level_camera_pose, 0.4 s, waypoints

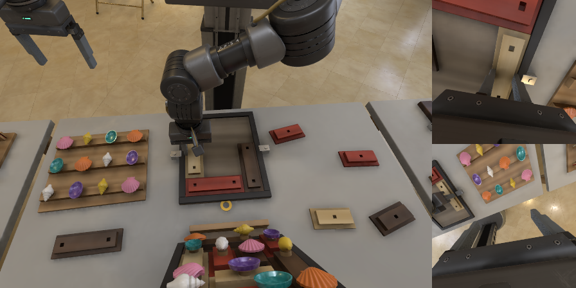R -342 321 436, 0 100 0, -100 0 9, 110. L -65 582 353, 0 100 0, -100 0 -8, 36. Camera 1393, 1 84 54, 100 -1 0
R414580359500600500400500509110 L484646338500600500400500492036

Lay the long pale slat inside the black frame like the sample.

L484646338500600500400500492047
